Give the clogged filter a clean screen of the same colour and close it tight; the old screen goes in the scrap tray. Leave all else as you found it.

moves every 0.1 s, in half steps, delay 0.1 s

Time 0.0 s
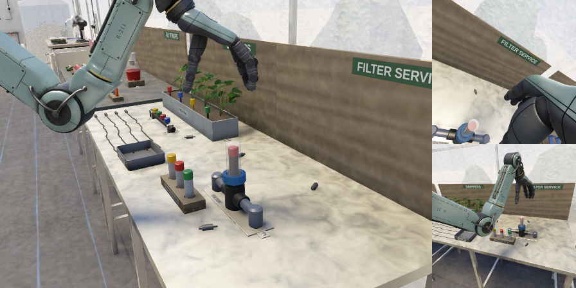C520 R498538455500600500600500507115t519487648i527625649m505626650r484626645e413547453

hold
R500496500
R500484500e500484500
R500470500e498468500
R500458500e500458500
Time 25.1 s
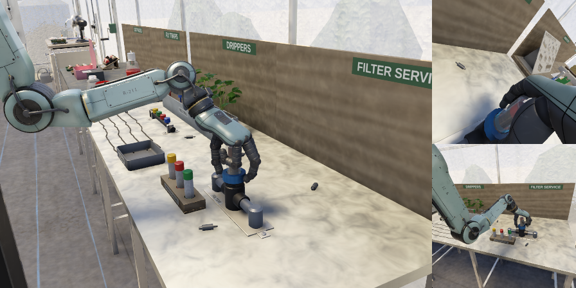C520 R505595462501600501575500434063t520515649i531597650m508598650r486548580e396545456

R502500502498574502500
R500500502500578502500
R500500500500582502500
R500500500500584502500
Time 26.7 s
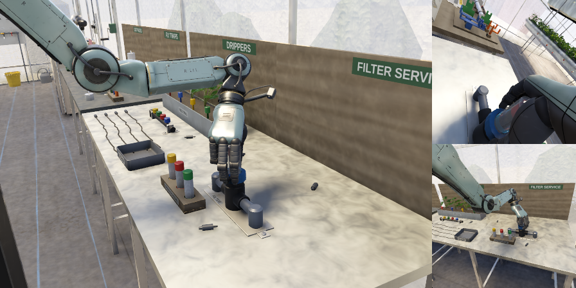C520 R505595462500600500473500404054t519518649i531591650m508591651r486548580e428528467

R500500500500482500500t502529494i499488497m500487495r500500496
R500500500500462498500t503541489i498482496m500482494
R500500500500440498500t503538490r500500496
R500498500500424500500t503539489i498481496m499481494r500500497
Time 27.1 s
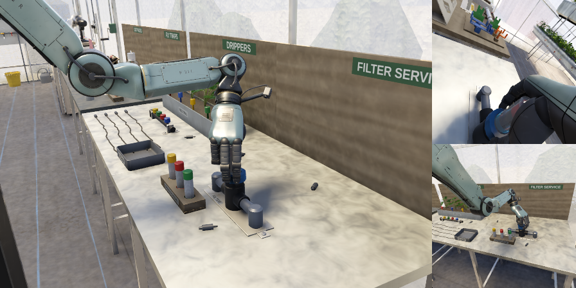C520 R505595462500600500493500400050t519521648i531590650m508590650r486548576e419534465

R500500500500418500500t503537490r500500497
R500500500500418498500t503533492i499483497m500483495r500501497
R500500500502420498500t502529494i499485498m500485496r500501497
R500500500502424498500t502525495i499487498m500487497r500501497
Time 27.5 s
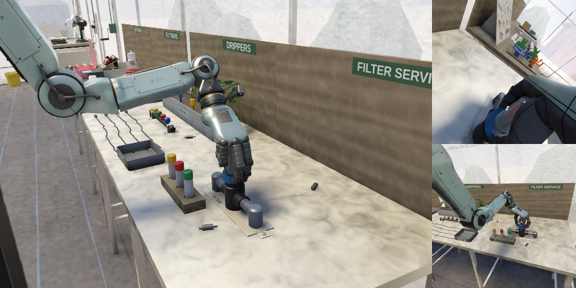C520 R505595462499600501559501419050t519521649i531590650m508590650r486549571e402543459

R500500500500428498500t501522496i499489498m500489497r500501497
R500500500500432498500t501519497i499490499m500490498
R500500500500436498500r500501498
R498500500500440500500t501521496i499490498m500489497r500502499
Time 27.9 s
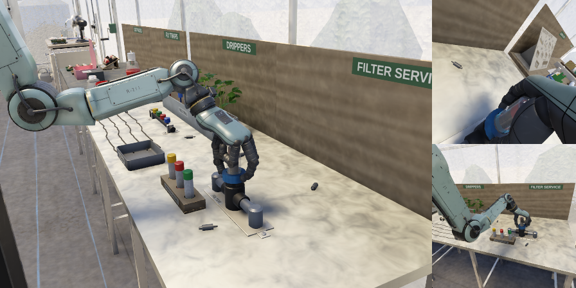C520 R505595462500600500589500454051t519520649i531590650m508590650r486550568e392546453

R498500500502442500500
R498500500502442500500
R498500500500444500500t502525496i499488498m500488497
R498500500500444500500t502527495i499486498m500486496
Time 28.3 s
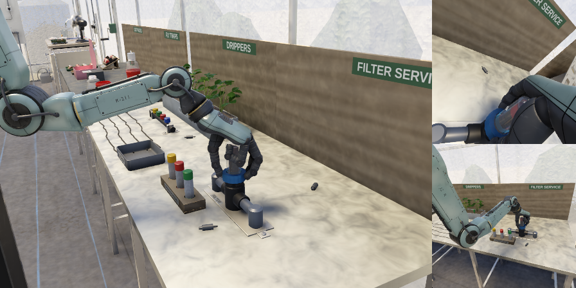C520 R505595462500600500600500498051t519520648i531591650m508590650r486552568e390547450

R498498500502442500500
R500500500502442500500
R500500500500440500500t502524495i498487497m500487496
R498498500500438500500
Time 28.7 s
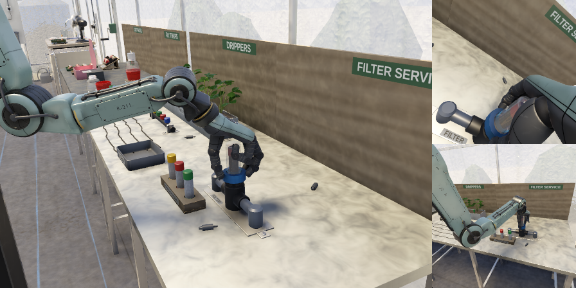C520 R505594462500600501591500541051t520521649i531590650m508590650r486552568e395546447

R498500500500436500500t501523496i499488498m500488497
R498500500500434500500t502524495i499487498m500487496
R498498500500428500500
R498500500500422502500
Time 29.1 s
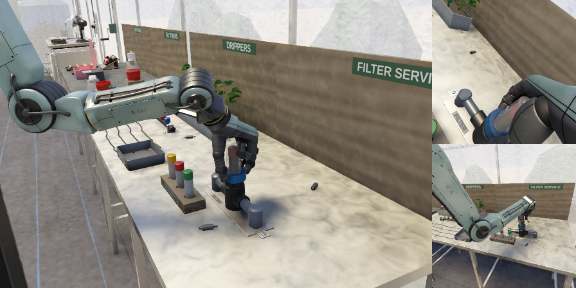C520 R505594462500600500560500580051t519521649i531591650m508590650r486552568e407541444

R500500500500420502500
R498498498500418500500
R498498498500418500500
R498500498500418500500
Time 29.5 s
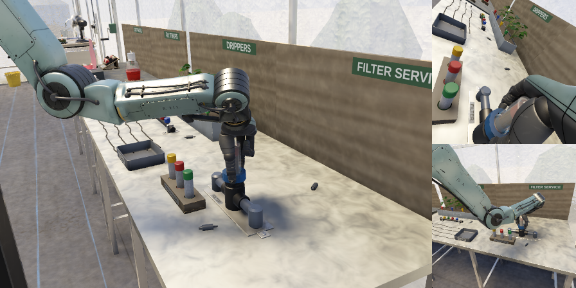C520 R505594462501600500502500600051t519520649i531590650m508590650r486552568e426531442

R498498498500422500500t502526495
R498498500500428502500
R500498500500438502500
R498498500500450500500
